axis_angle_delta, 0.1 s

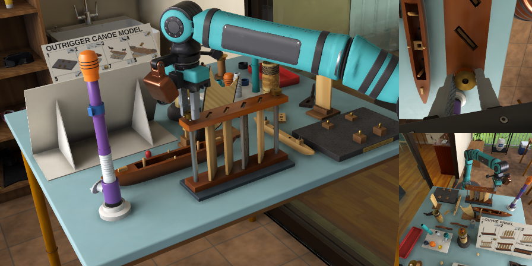R 444 560 226, 0 1 -100, -83 -56 -1, 29. Camera -693 697 724, 89 -12 -44, -17 -98 -7

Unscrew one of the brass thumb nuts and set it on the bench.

position: -0.1 -0.1 0.2; rotation: -0.01 -0.01 1.00 33.8; gripper: 0.0
